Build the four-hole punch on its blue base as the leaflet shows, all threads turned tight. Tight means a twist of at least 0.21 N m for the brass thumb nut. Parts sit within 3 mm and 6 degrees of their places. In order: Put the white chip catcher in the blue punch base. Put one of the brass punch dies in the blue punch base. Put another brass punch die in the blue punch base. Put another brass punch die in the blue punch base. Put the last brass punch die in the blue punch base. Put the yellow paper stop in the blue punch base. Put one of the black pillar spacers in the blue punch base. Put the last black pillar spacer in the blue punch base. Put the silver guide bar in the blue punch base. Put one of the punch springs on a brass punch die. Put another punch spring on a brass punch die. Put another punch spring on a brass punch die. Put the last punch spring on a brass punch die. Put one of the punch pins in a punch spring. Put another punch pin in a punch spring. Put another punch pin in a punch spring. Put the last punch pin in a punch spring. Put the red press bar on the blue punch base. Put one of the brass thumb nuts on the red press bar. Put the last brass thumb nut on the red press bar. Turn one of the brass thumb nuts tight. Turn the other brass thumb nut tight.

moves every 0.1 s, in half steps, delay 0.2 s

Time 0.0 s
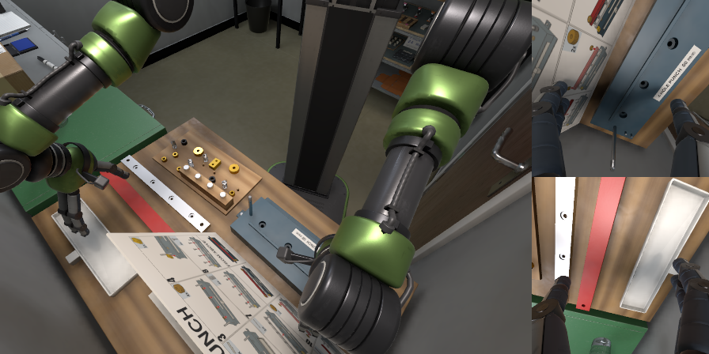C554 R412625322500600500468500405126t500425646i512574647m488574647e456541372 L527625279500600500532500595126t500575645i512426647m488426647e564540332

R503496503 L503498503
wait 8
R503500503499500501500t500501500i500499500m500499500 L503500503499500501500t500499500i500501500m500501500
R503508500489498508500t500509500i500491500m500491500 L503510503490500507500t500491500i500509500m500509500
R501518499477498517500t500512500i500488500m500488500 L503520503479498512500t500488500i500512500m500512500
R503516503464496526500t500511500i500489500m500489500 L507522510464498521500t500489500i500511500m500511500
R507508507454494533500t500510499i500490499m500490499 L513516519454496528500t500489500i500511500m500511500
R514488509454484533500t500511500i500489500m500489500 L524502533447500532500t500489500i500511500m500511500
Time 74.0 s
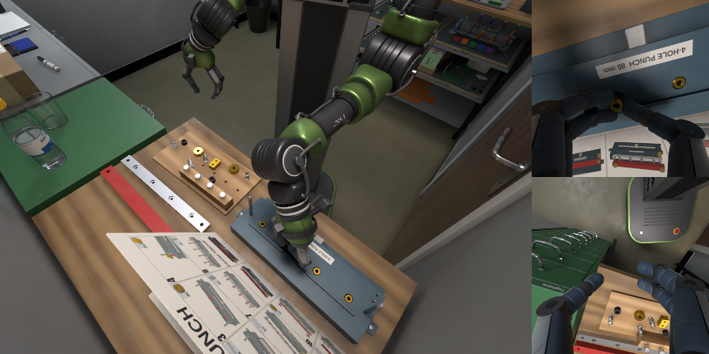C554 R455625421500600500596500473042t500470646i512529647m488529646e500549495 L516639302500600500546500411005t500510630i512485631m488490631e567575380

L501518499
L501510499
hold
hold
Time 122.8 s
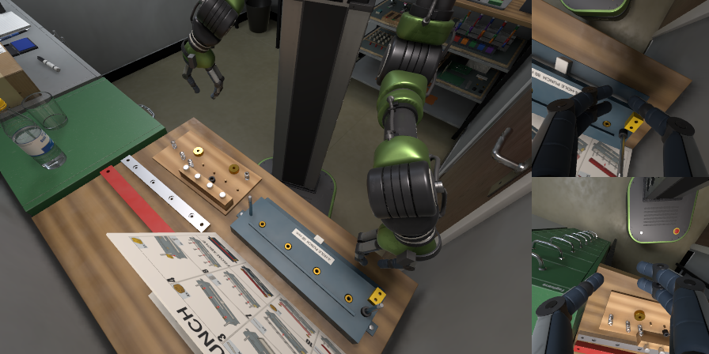C554 R455625421500600500596500473042t500470646i512529647m488529646e500549495 L558631293490599502592510463020t500519646i512482647m488482646e576576379

L476504573506430550500
L468504573501430547500
L458504574497426542500
L450504574494424534500
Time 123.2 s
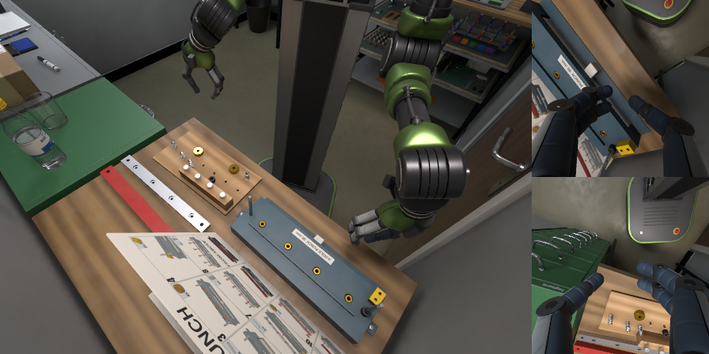C554 R455625421500600500596500473042t500470646i512529647m488529646e500549495 L555632307460592497591540508020t500519646i512482647m488482646e580578389

L440502573493420527500
L431502570494418520500
L424500568496416513500
L417500564501416507500
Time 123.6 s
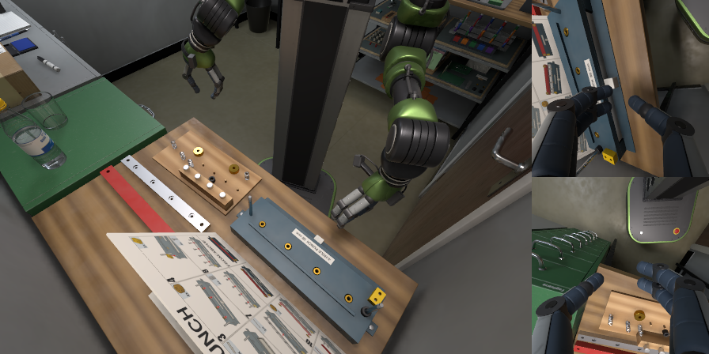C554 R455625421500600500596500473042t500470646i512529647m488529646e500549495 L546633318450583474572556541020t500519646i512482647m488482646e585577406

L412500561507416501500
L407500557513416499500
L403498553518416496500
L400498550526418495500
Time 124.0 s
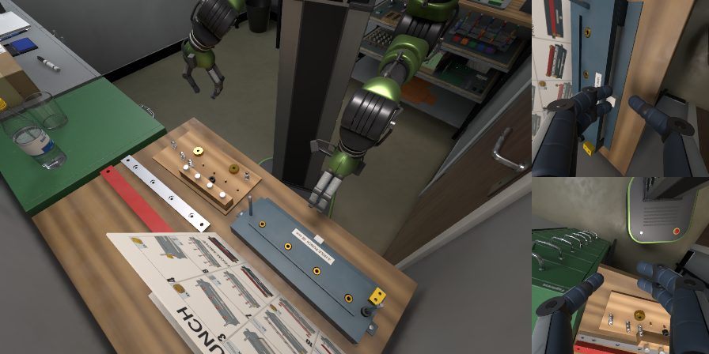C554 R455625421500600500596500473042t500470646i512529647m488529646e500549495 L533633328465581453543558569020t500519646i512482647m488482646e593576413

L398498544534422495500
L399496540540426498500
L399496537545428501500
L399496534547428505500
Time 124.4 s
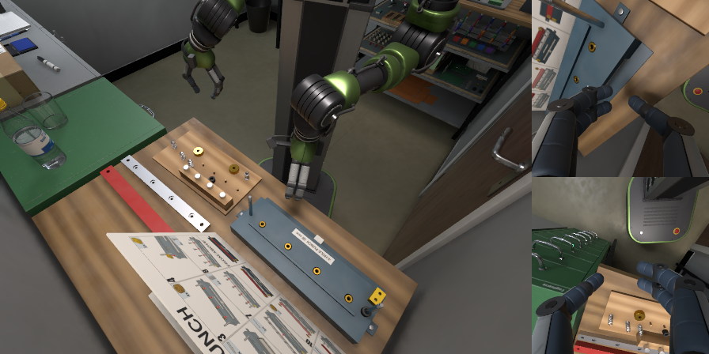C554 R455625421499600500596500473042t500470646i512529647m488529646e500549495 L517633336489589455507546589020t500519646i512482647m488482646e590577402

L399496531548428509500
L396496531544428513500
L395498533541426516500
L389500535532422516500
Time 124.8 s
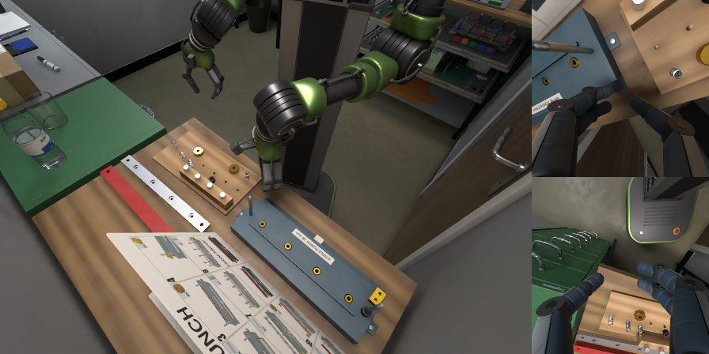C554 R455625421500600500596500473042t500470646i512529647m488529646e500549495 L501633342501597477469522592020t500519646i512482647m488482646e576578391

L382502537525420514500
L376506540517418509500
L378510538513420504500
L401520533507434501500
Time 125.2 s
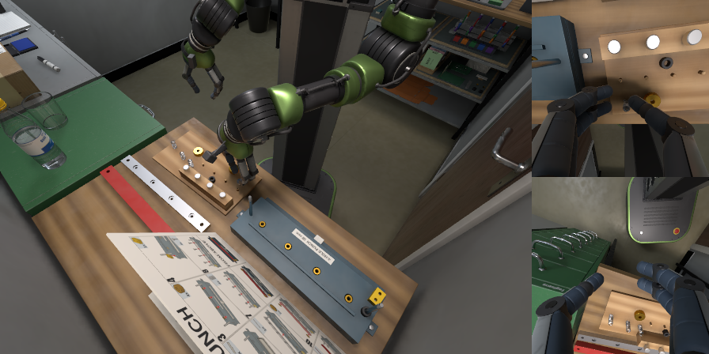C554 R455625421500600500596500473042t500470646i512529647m488529646e500549495 L485633347500600493435505576020t500519646i512482647m488482646e568576386

L428524523504452501500
L459522512
hold
hold
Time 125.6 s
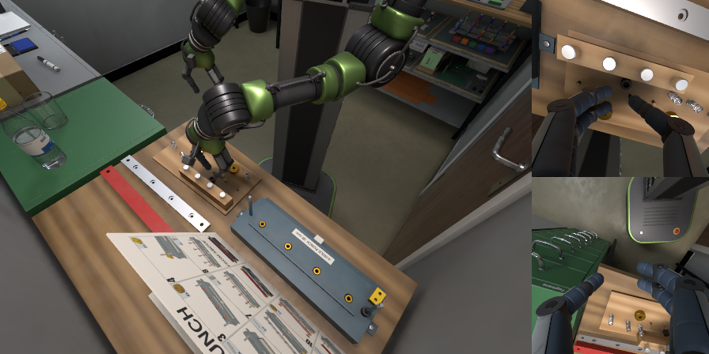C554 R455625421500600500596500473042t500470646i512529647m488529646e500549495 L467636353501600500410501544020t500519646i512482647m488482646e560575384

L500500500
hold
hold
hold
hold
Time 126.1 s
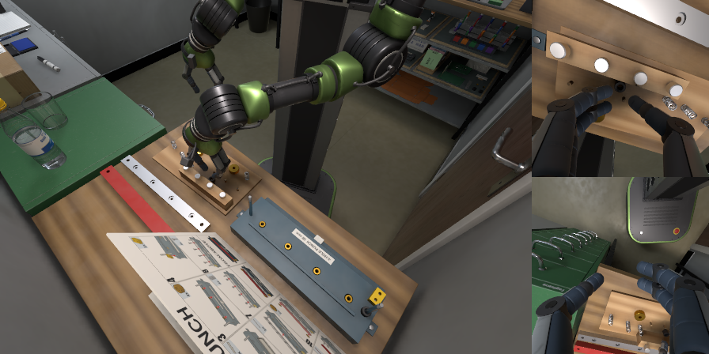C554 R455625421500600500596500473042t500470646i512529647m488529646e500549495 L466637354500600500409500542020t500519646i512482647m488482646e559574384

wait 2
L503516497500498500500
L503534497
L501542499
L503542500
L503528500
